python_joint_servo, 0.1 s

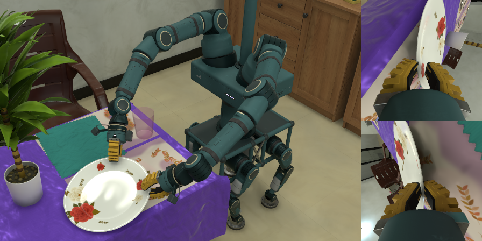R joints -13 83 7 45 17 19 32, 789 156 70, 50 58 -64, -43 -48 -77, 2. L joints 40 72 37 47 4 44 2, 771 353 68, 58 -57 -58, 41 -41 82, 17. Torso joints 12. Camera 1327 1264 1109, -49 -65 -58, -80 60 0
right.servo_j([-0.224, 1.445, 0.129, 0.784, 0.300, 0.324, 0.565])
right.gripper.move(0.002)
left.servo_j([0.706, 1.255, 0.645, 0.824, 0.062, 0.770, 0.036])
left.gripper.move(0.017)
torso.move(0.012)

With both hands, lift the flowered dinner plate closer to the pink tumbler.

right.servo_j([-0.227, 1.437, 0.127, 0.794, 0.296, 0.322, 0.559])
right.gripper.move(0.000)
left.servo_j([0.707, 1.246, 0.647, 0.835, 0.064, 0.768, 0.038])
left.gripper.move(0.000)
